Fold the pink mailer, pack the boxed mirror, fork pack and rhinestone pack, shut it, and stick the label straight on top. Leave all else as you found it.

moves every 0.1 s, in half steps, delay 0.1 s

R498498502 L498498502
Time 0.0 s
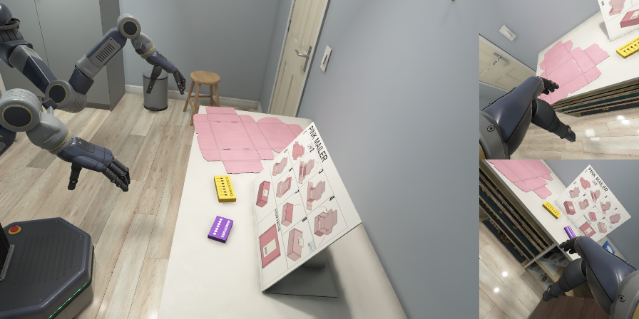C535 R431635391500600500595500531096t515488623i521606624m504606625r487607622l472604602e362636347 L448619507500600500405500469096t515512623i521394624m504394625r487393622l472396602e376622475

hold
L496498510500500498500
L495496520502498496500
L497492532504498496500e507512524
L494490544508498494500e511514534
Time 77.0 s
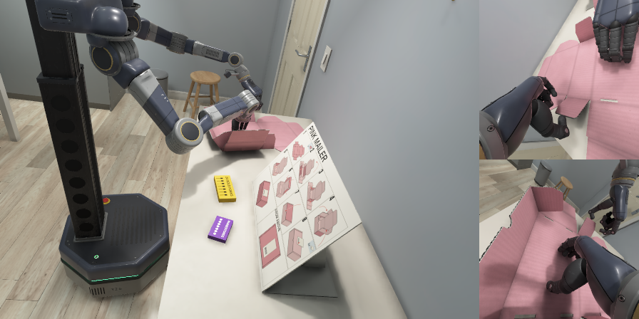C535 R518669528501600499497501600070t515506624i521593625m505589624r488594622l473594608e475626442 L536659579508600499418507557029t515484607i516423608m506456574r490460566l478461560e440606622

L518498442e529488479
L518516442t502500500e528502473
L517532446e524510470
L513546454e520516471
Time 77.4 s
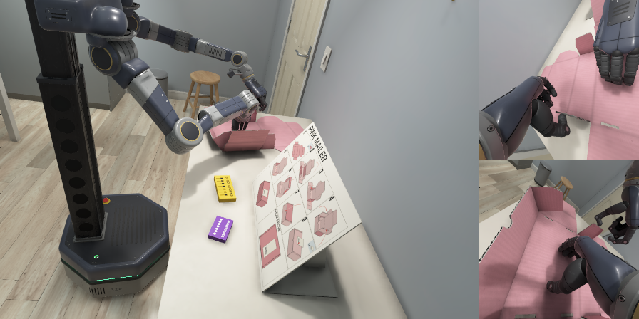C535 R518669528501600499497501600070t515507624i521594625m504589624r488594622l473594608e475626442 L540655567508600499419507558026t518481606i516423608m506456574r490460566l478461560e446603617

L511550464t499504501e516520473
L510540469e511518476
L507538477t499502500e508516479
L504536482t499501500
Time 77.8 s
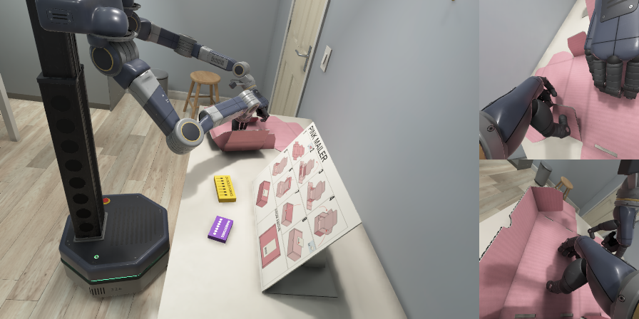C535 R518669528501600499497501600070t515507624i522594625m505589624r488594622l473594608e475626442 L542664558507600499418507557028t517483607i516423608m506456574r490460566l478461560e450606611

L502530488
hold
L502504498t499500500
hold
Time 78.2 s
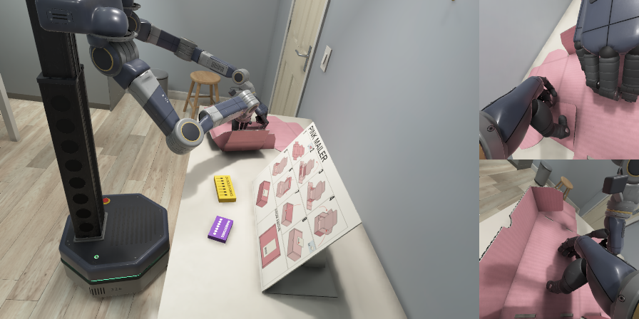C535 R518669528501600499497501600070t515507624i521594625m505589624r488594622l473594608e475626442 L543670556507600499418507557029t517484607i516423608m506456574r490460566l478461560e451609608

hold
L500502500
hold
hold
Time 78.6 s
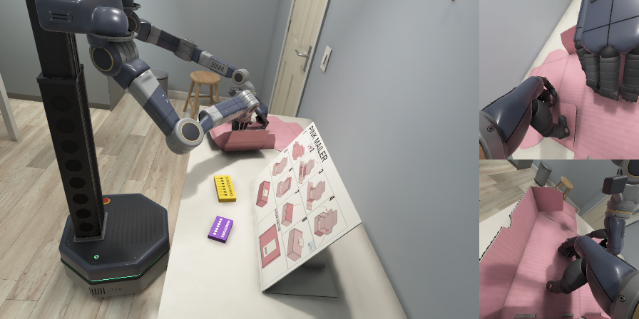C535 R518669528501600499497501600070t515507624i521594625m505589624r488594622l473594608e475626442 L543670556508600499418507557029t516484607i516423608m506456574r490460566l478461560e451609608

L498504498
hold
hold
L499494504
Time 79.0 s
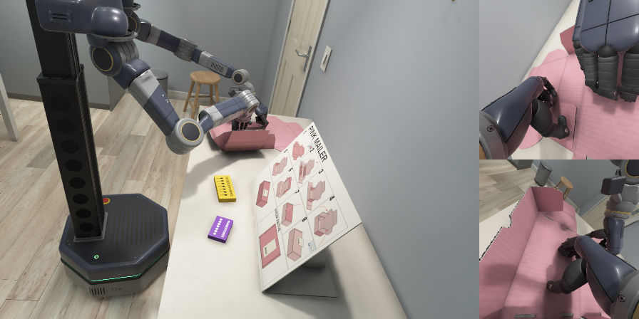C535 R518669528501600499497501600070t515507624i521594625m505589624r488594622l473594608e475626442 L543671556508600499418507557029t515484607i516423608m506456574r490460566l478461560e451609608

L493466523
L487440546
L474450566e463480552
L459476571500498502500e450492553
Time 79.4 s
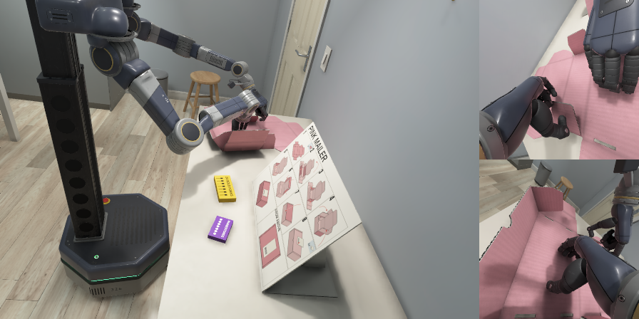C535 R518669528501600499497501600070t515507624i521594625m505589624r488594622l473594608e475626442 L540662563508600499418507557029t516484607i516423608m506456574r490460566l478461560e448607613

L434492542498490502500e438502553
L411498504495482503500e433506550
L403506497496476507500e432510541
L403522505498468510500i500505499e432518531
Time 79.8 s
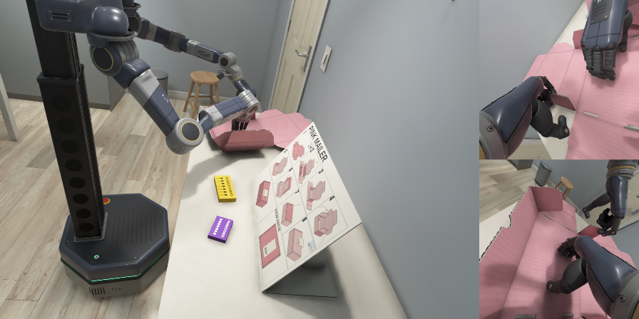C535 R518669528501600499497501600070t515507624i522594625m505589624r488594622l473594608e475626442 L522659570508600497412508546032t516484607i516416609m507456574r490460566l478461560e431607627

L420516521498458508500i500509498
L428516532500452508500i500512498m499500500
L435516540502450509500i500513497
L441510539503448507500i500501500
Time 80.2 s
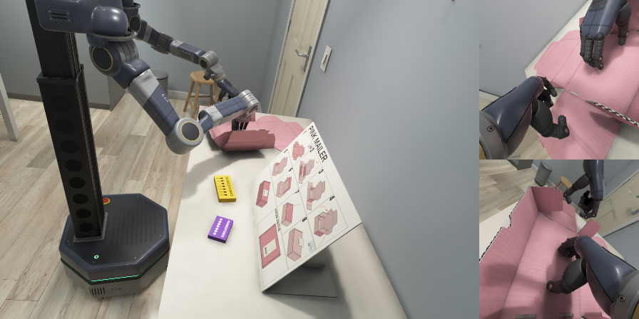C535 R518669528501600499497501600070t515507624i521593625m505589624r488594622l473594608e475626442 L508661576505600498402506518028t516484607i516425607m506457574r490460566l478461560e420611631

L441510539503448507500i500498501e454530497
L441508541501448506500e456526495
L443510541501448506500i500498500e459528492
L447512540501448506500e466530487
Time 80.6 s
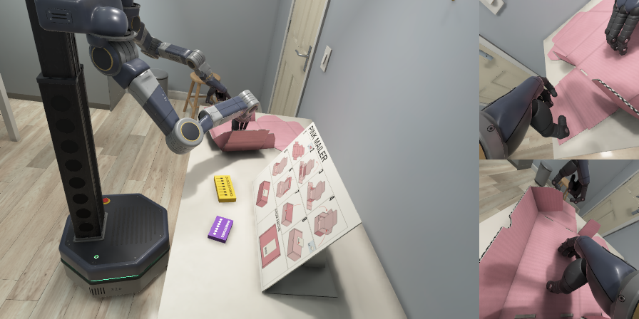C535 R518669528501600499497501600070t515507624i521593625m505589624r488594622l473594608e475626442 L494662585502600499402502478028t516484607i516424608m506457574r490460566l478461560e408618630

L456514534501448504500e479530483
L465518530499446504500e490530480
L470520527499446504500
L475522523499450504500
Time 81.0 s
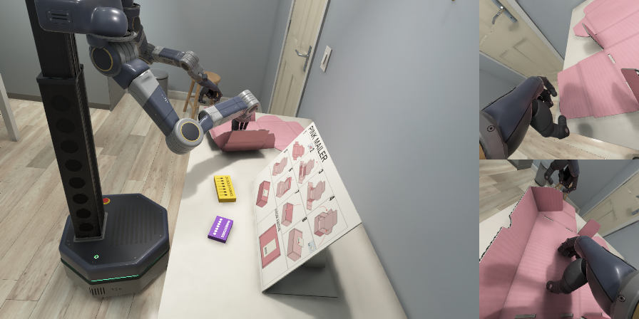C535 R518669528501600499497501600070t515507624i521593625m505589624r488594622l473594608e475626442 L485666592500600498419499442029t516484607i516423607m506457574r490460566l478461560e402625626

L480524516499460504500
L486528509501470504500
L492532498502484502500
L500532490
